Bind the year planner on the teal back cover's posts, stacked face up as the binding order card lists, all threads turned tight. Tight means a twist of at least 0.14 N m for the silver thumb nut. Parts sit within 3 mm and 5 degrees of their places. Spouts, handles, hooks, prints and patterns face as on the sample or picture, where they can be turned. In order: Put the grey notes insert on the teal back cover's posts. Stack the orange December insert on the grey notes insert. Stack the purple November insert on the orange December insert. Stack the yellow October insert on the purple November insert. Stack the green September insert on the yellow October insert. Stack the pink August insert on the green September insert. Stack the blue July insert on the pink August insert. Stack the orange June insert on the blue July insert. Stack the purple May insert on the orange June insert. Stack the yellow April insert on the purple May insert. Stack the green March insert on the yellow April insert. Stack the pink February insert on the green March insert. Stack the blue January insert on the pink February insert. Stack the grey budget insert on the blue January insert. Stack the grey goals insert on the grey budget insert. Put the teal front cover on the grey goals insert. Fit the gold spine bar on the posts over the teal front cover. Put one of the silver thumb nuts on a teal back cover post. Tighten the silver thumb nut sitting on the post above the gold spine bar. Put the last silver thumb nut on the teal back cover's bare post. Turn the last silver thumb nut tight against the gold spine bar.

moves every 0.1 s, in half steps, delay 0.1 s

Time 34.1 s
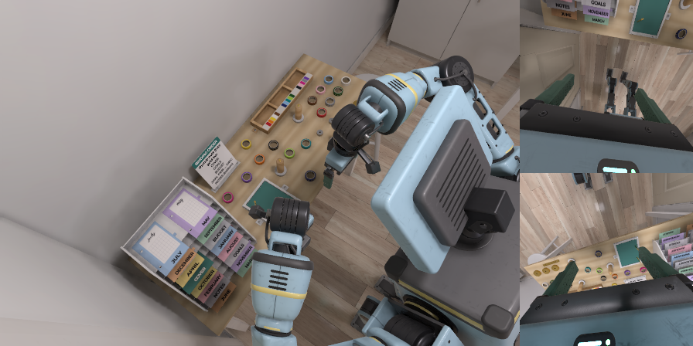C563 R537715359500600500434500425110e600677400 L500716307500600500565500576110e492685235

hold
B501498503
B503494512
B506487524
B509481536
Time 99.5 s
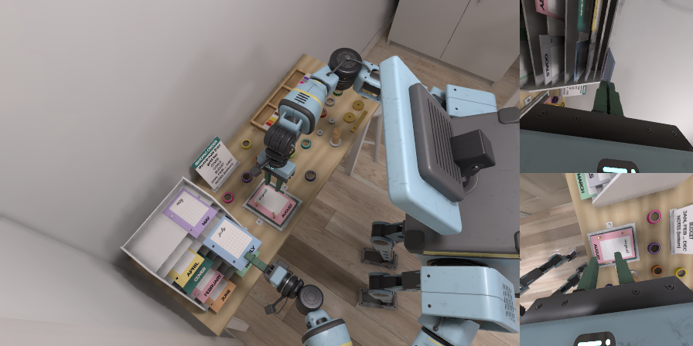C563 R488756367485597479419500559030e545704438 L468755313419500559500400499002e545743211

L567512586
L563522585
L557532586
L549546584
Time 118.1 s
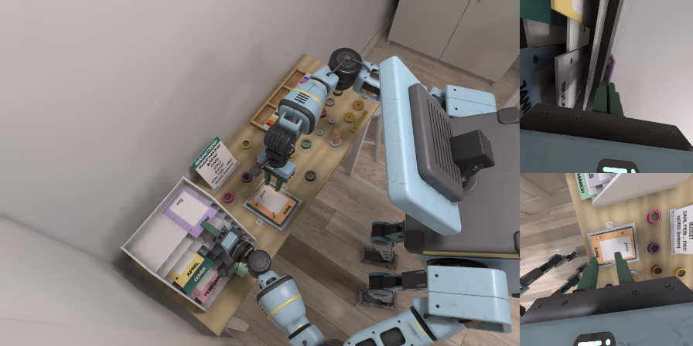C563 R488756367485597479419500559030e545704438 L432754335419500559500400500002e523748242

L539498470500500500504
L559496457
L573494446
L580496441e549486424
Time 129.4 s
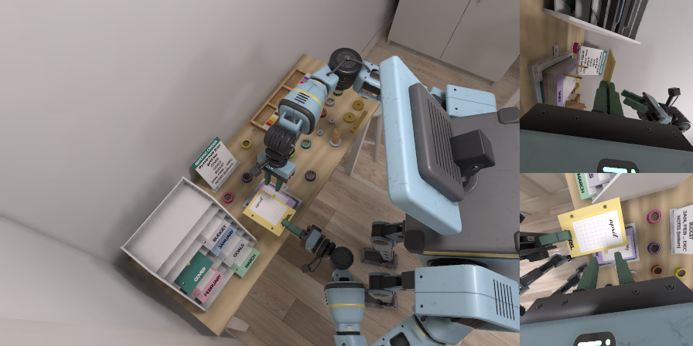C563 R488756367485597479419500559030e545704438 L494777345419499559500400499002e544771234

L503544576
L502532555
L501522534
L499514514
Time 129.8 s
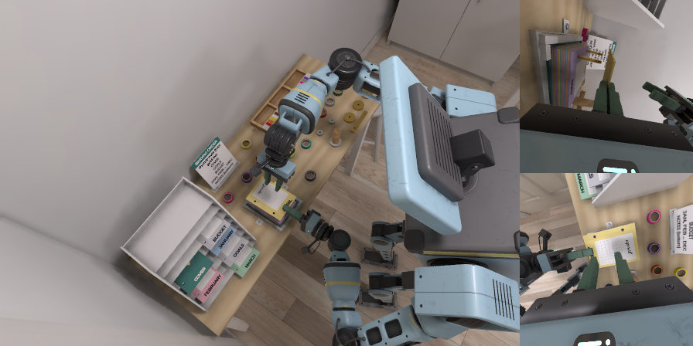C563 R488756367485597479419500559030e545704438 L495785360419499559501400499002e543778250

L500508503
L501504498
hold
hold
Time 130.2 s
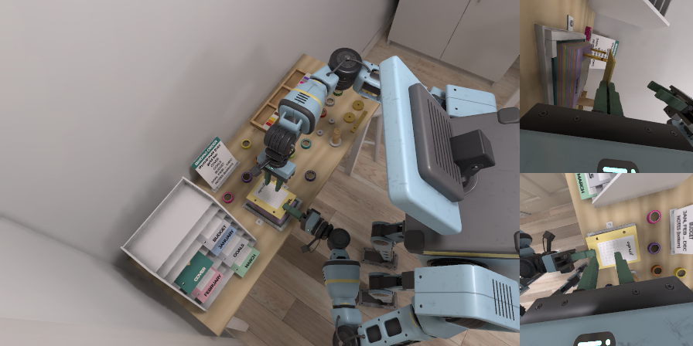C563 R488756367485597479419500559030e545704438 L495787361419499559500400499002e543779252

hold
L498502499500504500500
L498506496500508500500
L500514497
L500522500498504499500
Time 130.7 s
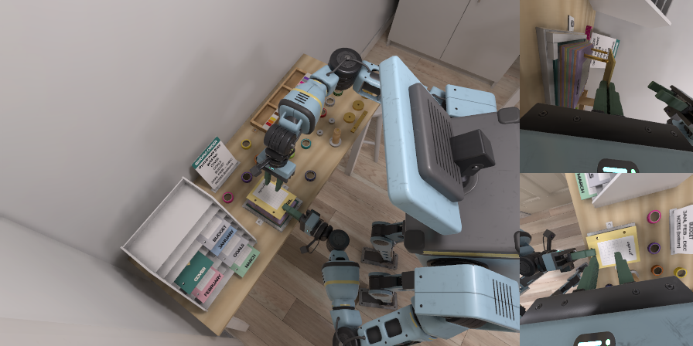C563 R488756367485597479419500559030e545704438 L495787360421500561500400500002e543779251

L500528503497502495500
L502532501493500489500
L502526501493500489500
L502526501494502488504
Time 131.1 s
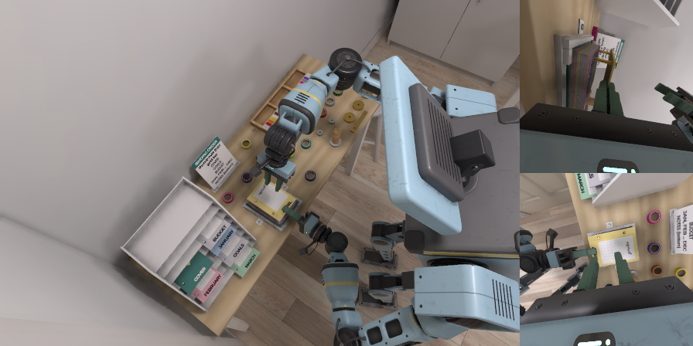C563 R488756367485597479419500559030e545704438 L495792360421502562499400502002e544779251

L502520501496502489504
L502512501496502492504
L502508501497500495504
hold
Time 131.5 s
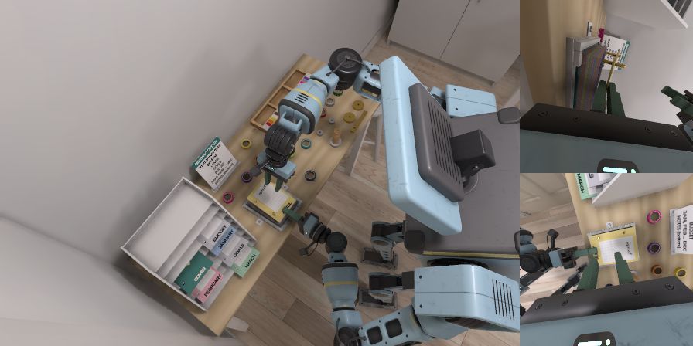C563 R488756367485597479419500559030e545704438 L495795360422506562495400504005e544779251

hold
hold
L503486500
L504470501e482482494
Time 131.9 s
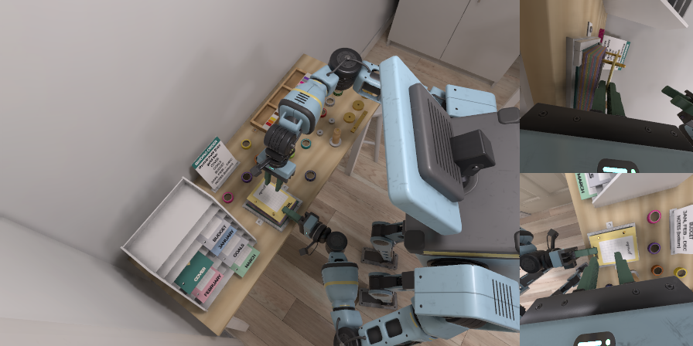C563 R488756367485597479419500559030e545704438 L495795360421506562495400504005e544779251

L502486501e485488496
L502516501498502496504
L502528501
L502526501
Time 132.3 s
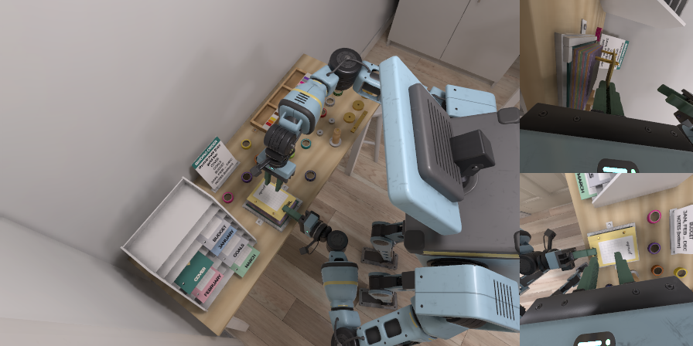C563 R488756367485597479419500559030e545704438 L495792360422507562495400504003e542778251

L502518501499500494504
L502512501499500494500
L503508500499502494504
hold
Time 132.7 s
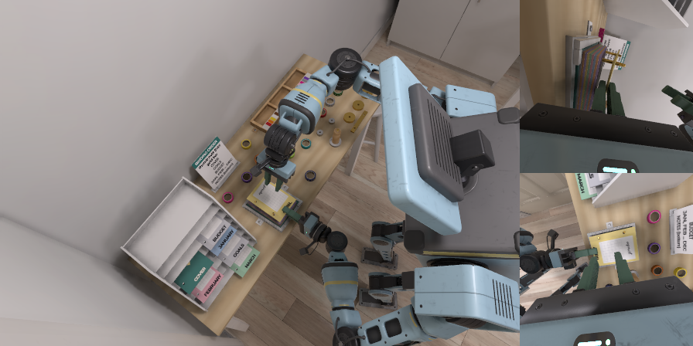C563 R488756367485597479419500559030e545704438 L495794360421506562495400504005e543779251

hold
L503506500498500496500
hold
hold
L503486500
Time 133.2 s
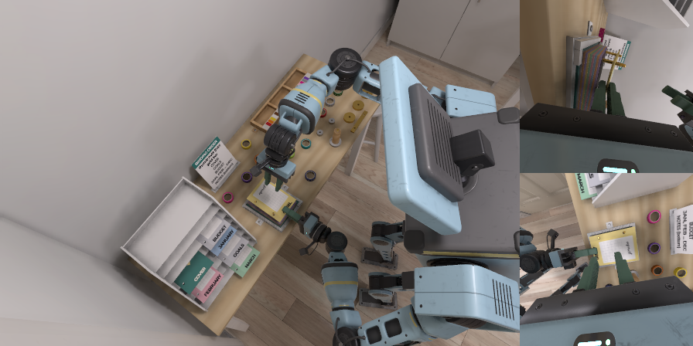C563 R488756367485597479419500559030e545704438 L495795360422506562495400504005e543779251

L503470500
L503486500
L502514501500500497504
L502528501
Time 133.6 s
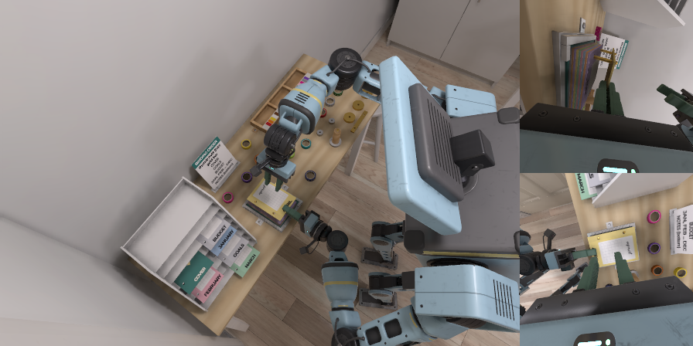C563 R488756367485597479419500559030e545704438 L495791360422507562494400504003e542778250

L500530500
L501528498498500493504
L501504498500500497504
hold
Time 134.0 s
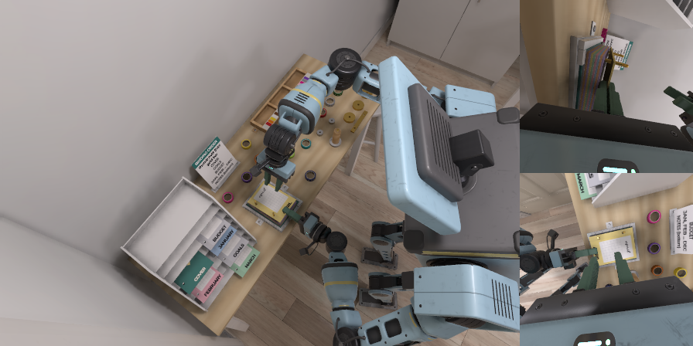C563 R488756367485597479419501559030e545704438 L495796360422508562493400505002e543779251

hold
L502500501
hold
hold
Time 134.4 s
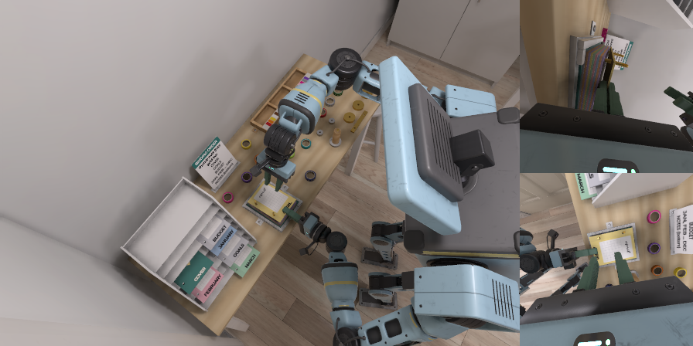C563 R488756367485597479419500559030e545704438 L495795360422509562493400505002e543779251

L501500498500500500510
L501500498500500500507
hold
hold
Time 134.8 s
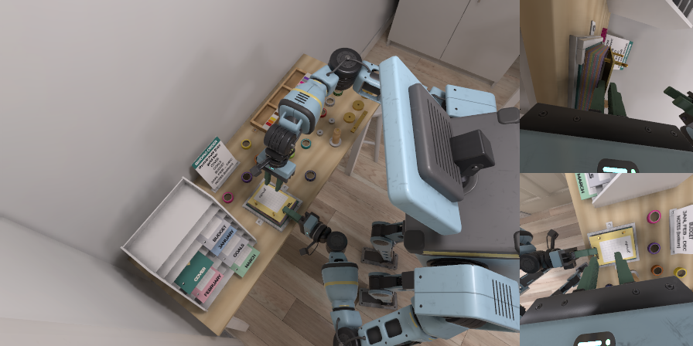C563 R488756367485597479419500559030e545704438 L495795360422509562493400505008e543779251

L501500498
L511500493
L521500483
L533502468e513496467
L537502450
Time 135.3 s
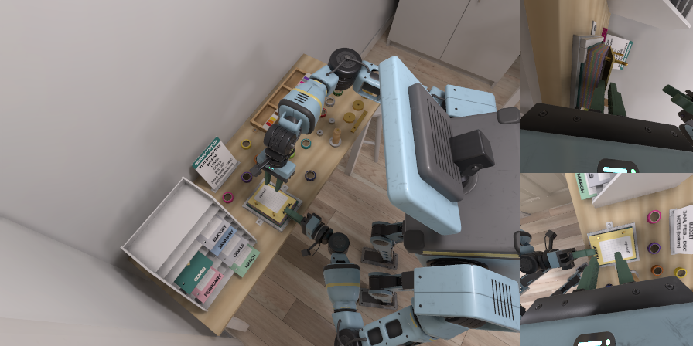C563 R488756367485597479419500559030e545704438 L498795359422509562493400505008e544780249

L511504437500500503500
L478508427502498504505
L455510419502498504500
L444510413503498502500e505462438
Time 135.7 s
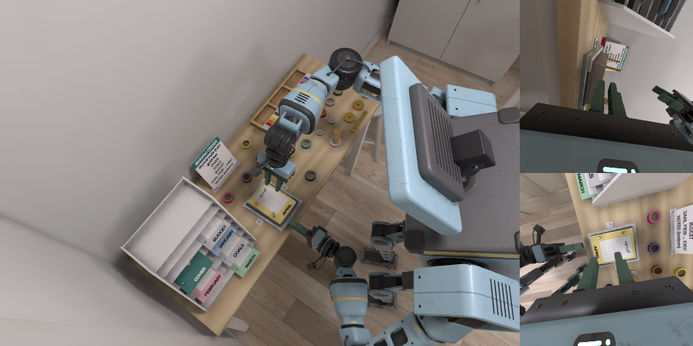C563 R488756367485597479419500559030e545704438 L500796346422507562494400504012e548776237

L440510412503498505500e505460442
L440510412503496505500e508464451
L438510411503496505500e509466456
L436510414503498505500
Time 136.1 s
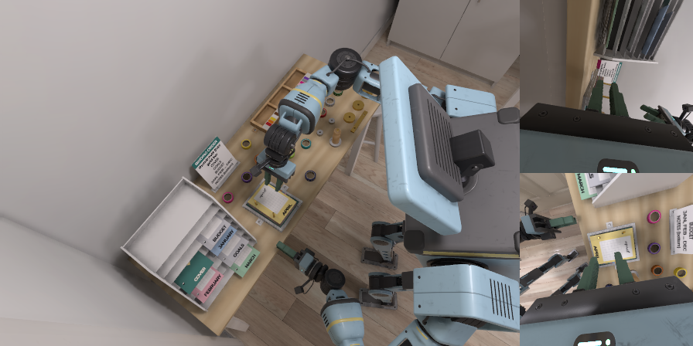C563 R488756367485597479419500559030e545704438 L487798327420504560497400502013e550768225

L432508428502498504500
L432506444503498502500
L446504468
L463502486
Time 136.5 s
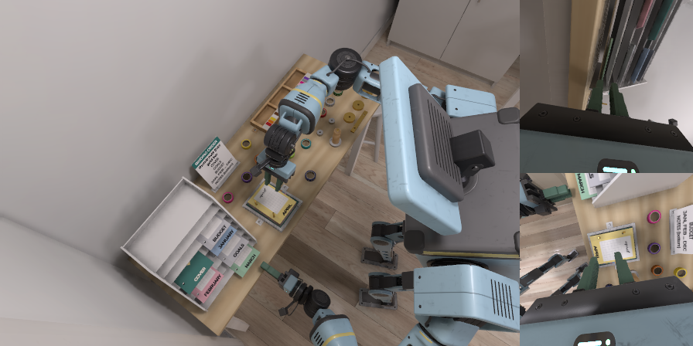C563 R488756367485597479419500559030e545704438 L473800311419500559500400500013e550763220

L481500498
hold
hold
hold
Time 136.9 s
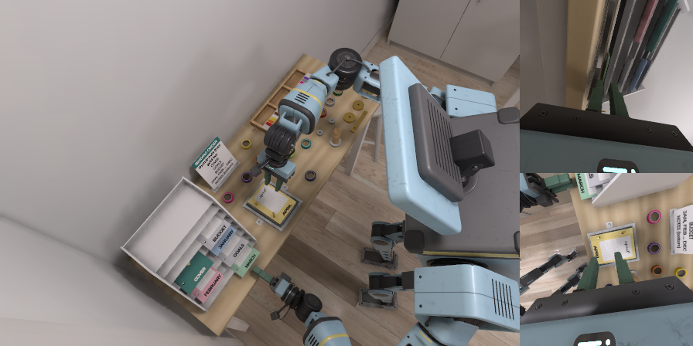C563 R488756367485597479419500559030e545704438 L468800309419500559500400499013e549763220

L487506510
L474510520
L467506525
L471502521e479504524
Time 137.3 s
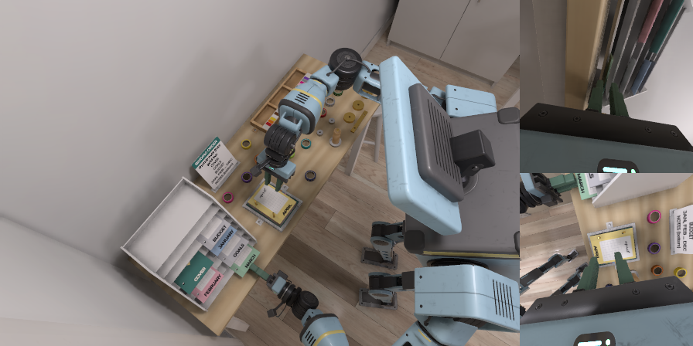C563 R488756367485597479419500559030e545704438 L464801312419500559500400499013e547764223

L483500512
hold
hold
L500500500500500500496
hold
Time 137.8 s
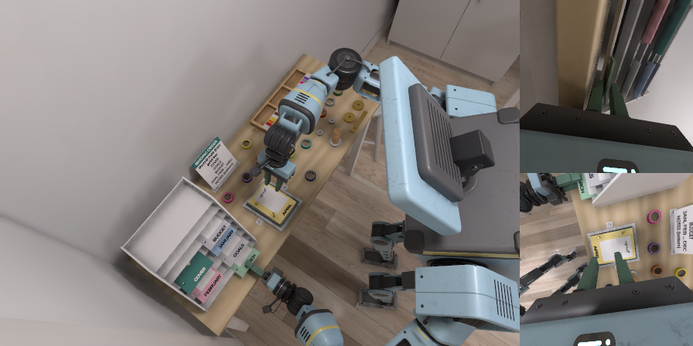C563 R488756367485597479419500559030e545704438 L461801314419500559500400499013e544765226

L500500500500500500496
hold
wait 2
L500500500500500500497
hold
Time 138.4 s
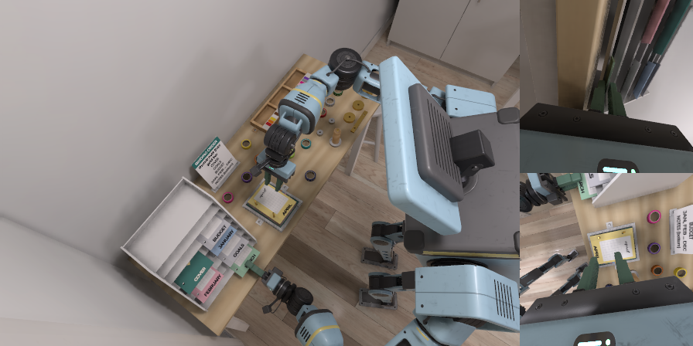C563 R488756367485597479419500559030e545704438 L461801314419500559500400499008e544765226

hold
L500500500500500500497
hold
hold
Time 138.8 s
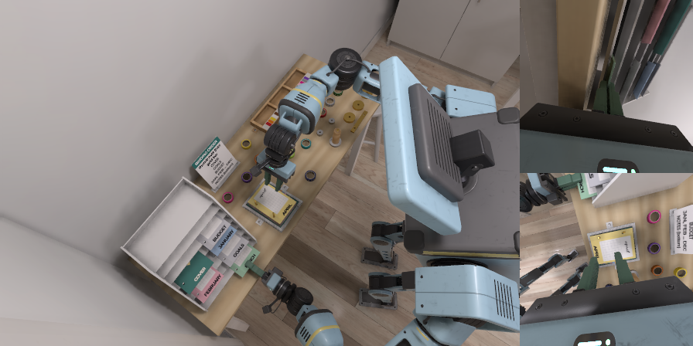C563 R488756367485597479419500559030e545704438 L461801314419500559500400499002e544765226

L501500498500500500504
L511500493
L522500485
L542498469
L561496454
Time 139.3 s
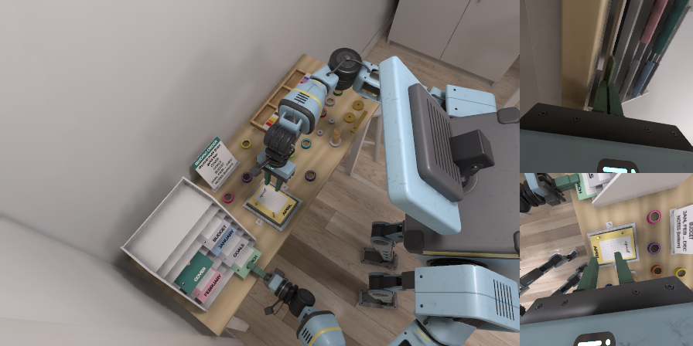C563 R488756367485597479419500559030e545704438 L464802312419500559500400499002e546765225

L574496444
L581496439e543464442
L584496439e542458447
L583494446e543460452
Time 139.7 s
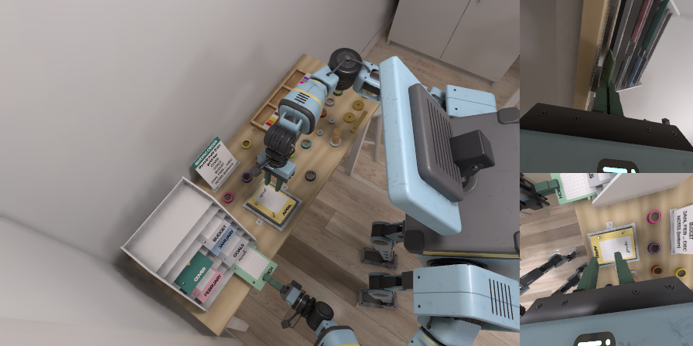C563 R488756367485597479419500559030e545704438 L479801301419500559499400500002e555759213

L580486466e537468463
L576478491
L570466524
L567458548
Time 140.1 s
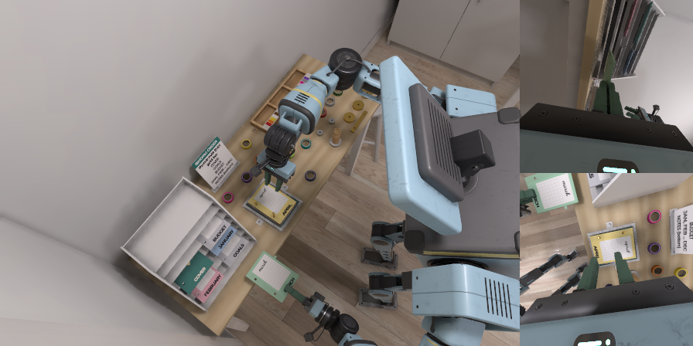C563 R488756367485597479419500559030e545704438 L496798294419500559500400500002e563752204

L565454563
L558456571
L541462583500500500500e484550536
L521468593e472562555
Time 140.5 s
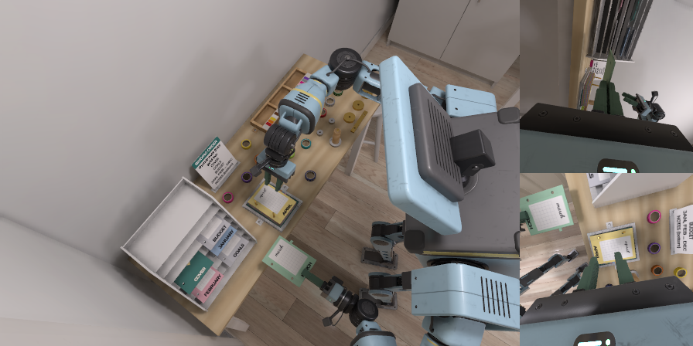C563 R488756367485597479419500559030e545704438 L510789306419500559500400500002e564756206

L499480598e466568570
L481490599e461566582
L466498598e458556586
L457502596e458546589
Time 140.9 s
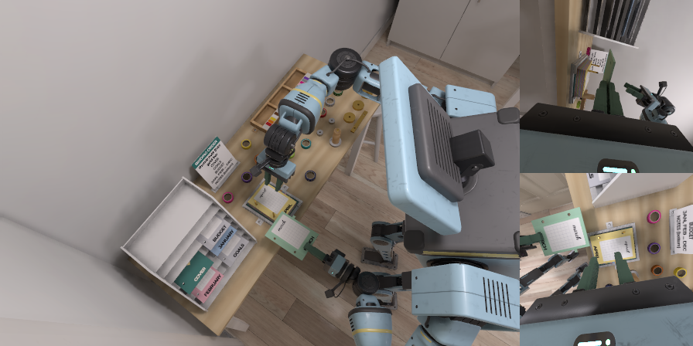C563 R488756367485597479419500559030e545704438 L511784327419500559500400499002e558769220

L454504594e460536590
L456506592e461530589
L458506586e466522585
L463506576e472514575
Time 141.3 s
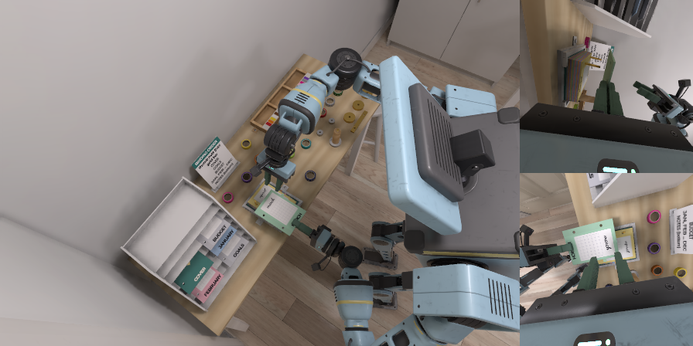C563 R488756367485597479419500559030e545704438 L501785348419499559500400499002e549778239

L472502555
L482504532
L492504514
L498506503
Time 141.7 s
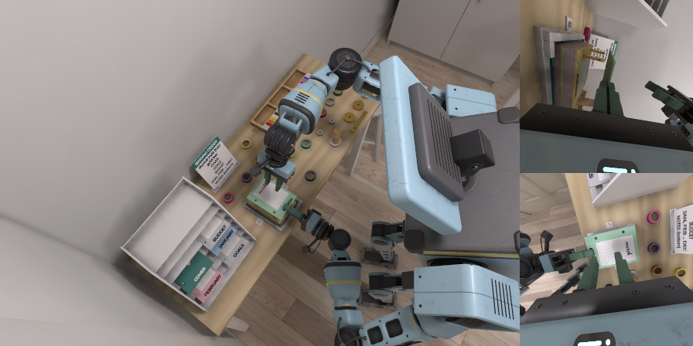C563 R488756367485597479419500559030e545704438 L495786360419499559500400499002e544780252

hold
L501504498
hold
hold
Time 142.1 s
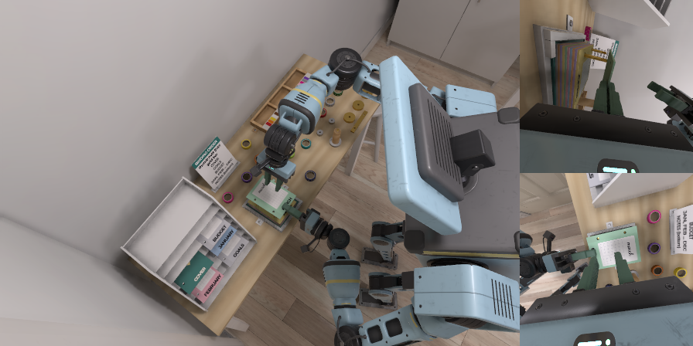C563 R488756367485597479419500559030e545704438 L495787361419499559500400499002e544781252

hold
L500502497500502500500
L501506496500506500500
L501512498
L500520500
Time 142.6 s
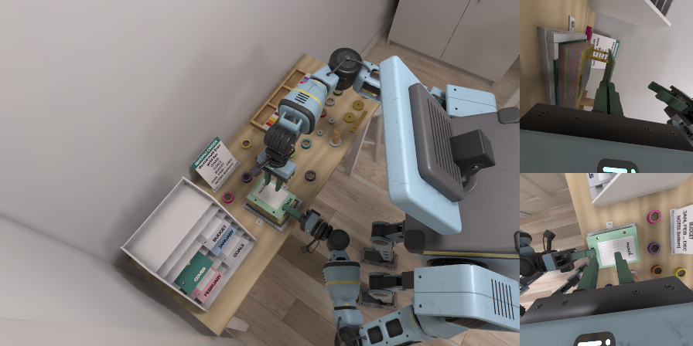C563 R488756367485597479419500559030e545704438 L495788360420500561500400500002e544780251

L502526501497500495500
L502532501491500488500
L502530501491500485504
L502526501493500487504
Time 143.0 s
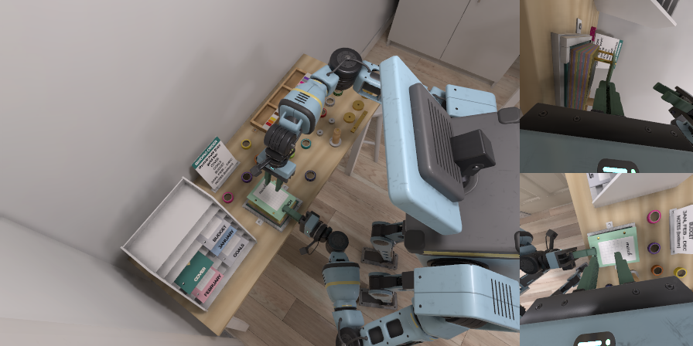C563 R488756367485597479419500559030e545704438 L495791360421501561499400501004e545781251

L501518498494500488504
L501512498496502492504
hold
L502508501498500496504
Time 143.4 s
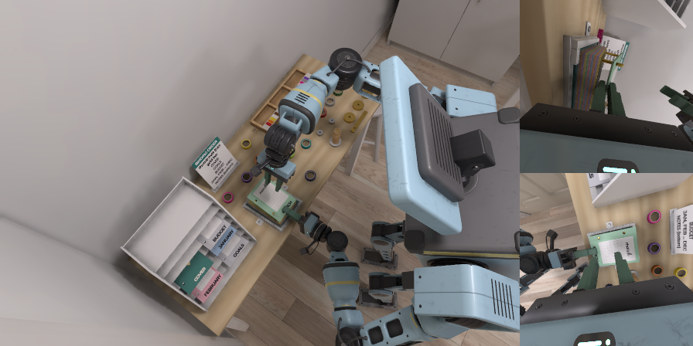C563 R488756367485597479419500559030e545704438 L495794360421506561495400504006e545781251

hold
hold
hold
L502488501
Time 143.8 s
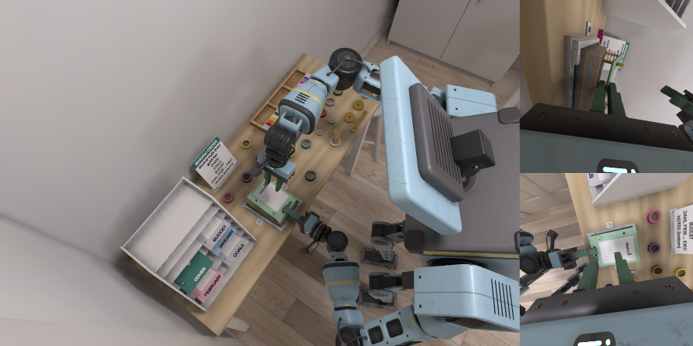C563 R488756367485597479419500559030e545704438 L495794360421506561495400504007e545781251

L502474501
L500488500
L500510500500500497504
L500520500500500500500
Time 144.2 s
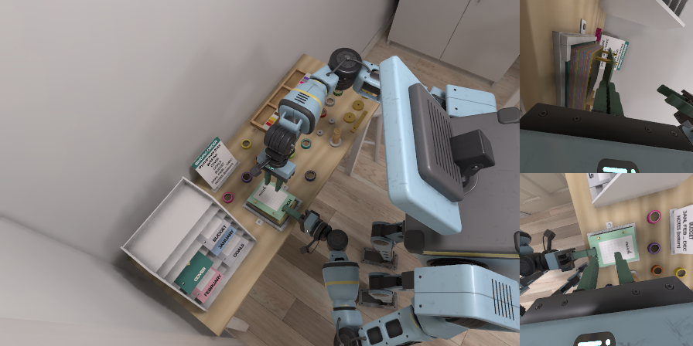C563 R488756367485597479419500559030e545704438 L495791360421508561493400505003e544780251

L500518500
hold
hold
hold
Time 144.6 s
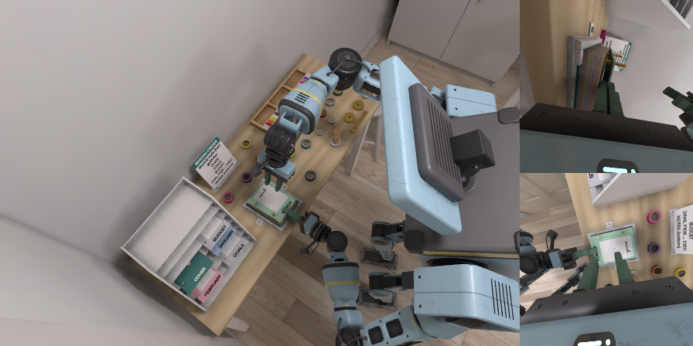C563 R488756367485597479419500559030e545704438 L495795360421508561493400505002e545781251

hold
hold
L500500500500500500510
L500500500500500500507e494496501
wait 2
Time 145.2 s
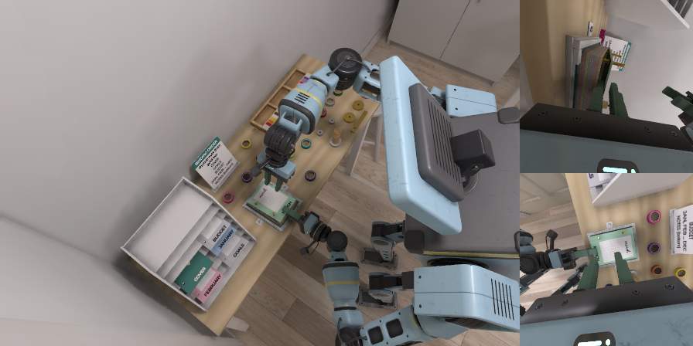C563 R488756367485597479419500559030e545704438 L495794360421508561493400505008e545780251

L505500497
L516500490
L527500475
L537500460
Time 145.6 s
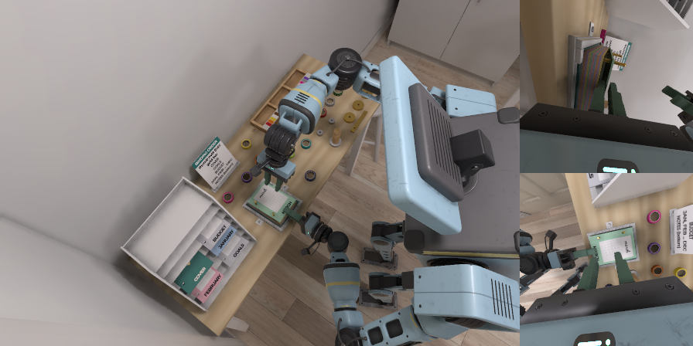C563 R488756367485597479419500559030e545704438 L496795359421509561493400505008e545780250

L524498447
L490496439
L458494431502500501505e494462439
L438492426
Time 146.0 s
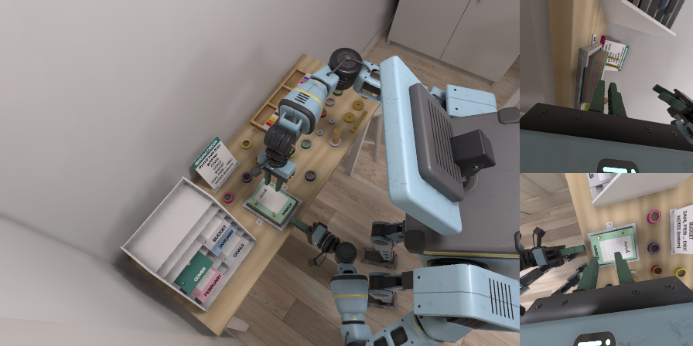C563 R488756367485597479419500559030e545704438 L500794349421509561493400505008e549778240

L429490422503500502500
L426490419502498504500
L429490419502498504500
L428490420502498504500
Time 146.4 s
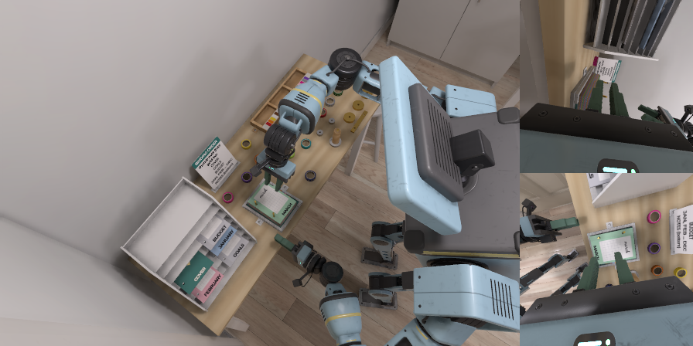C563 R488756367485597479419500559030e545704438 L486792332421506561495400503013e548769227

L428492420e501462463
L426490419502500504500e502464468
L429490419502498504500e505472474
L429492419503498502500e503478480
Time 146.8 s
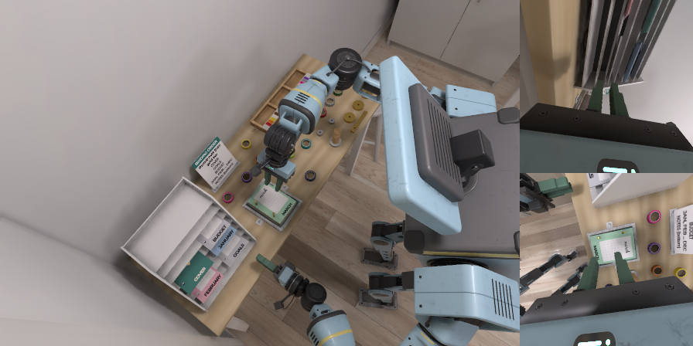C563 R488756367485597479419500559030e545704438 L472790317420504560496400502013e549761219

L427492422503498502500e498480486
L424490425502500504500e491480493
L424492432503500502500e482480501
L425496443e471480511
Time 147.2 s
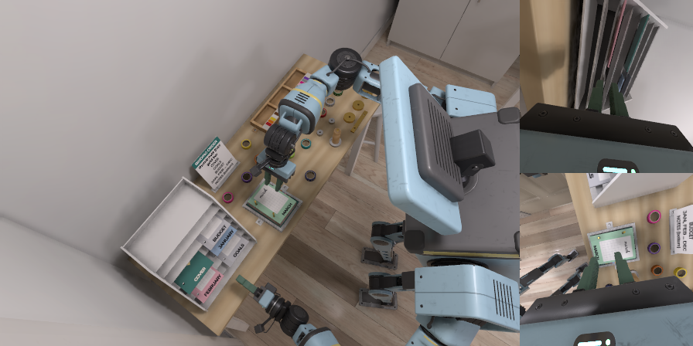C563 R488756367485597479419500559030e545704438 L454788297419501559500400501013e549756215

L434496461502500501500
L452498480
L473500492
hold
